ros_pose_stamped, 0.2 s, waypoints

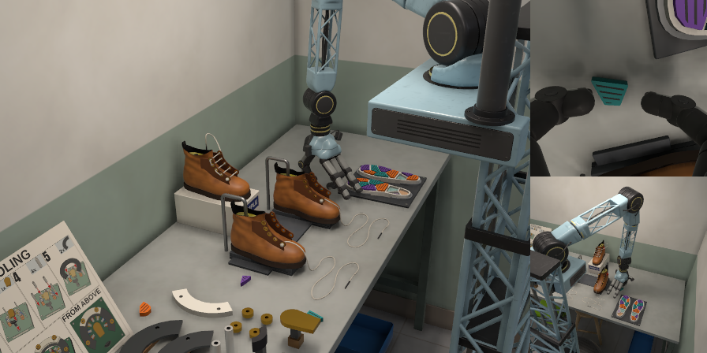R 514 -200 31, -5 1 -100, -98 21 5, 44, tips 0 -35 157, 30 122 159, 0 32 160, -30 124 157. Camera -323 1329 945, 51 -73 -45, -83 -55 -3
pose: {position: {x: 0.5137, y: -0.1998, z: 0.0312}, orientation: {x: 0.628, y: -0.778, z: -0.020, w: 0.014}}
gripper: {position: 0.0437}
thumb: {thumb_x: 0.0000, thumb_y: -0.0350, thumb_z: 0.1575}
index: {index_x: 0.0303, index_y: 0.1224, index_z: 0.1591}
middle: {middle_x: 0.0000, middle_y: 0.0320, middle_z: 0.1604}
ring: {ring_x: -0.0303, ring_y: 0.1242, ring_z: 0.1570}

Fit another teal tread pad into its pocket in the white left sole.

pose: {position: {x: 0.5205, y: -0.1955, z: 0.0230}, orientation: {x: 0.664, y: -0.747, z: -0.020, w: 0.015}}
gripper: {position: 0.0442}
thumb: {thumb_x: 0.0000, thumb_y: -0.0349, thumb_z: 0.1575}
index: {index_x: 0.0303, index_y: 0.1260, index_z: 0.1563}
middle: {middle_x: 0.0000, middle_y: 0.0321, middle_z: 0.1603}
ring: {ring_x: -0.0303, ring_y: 0.1240, ring_z: 0.1571}
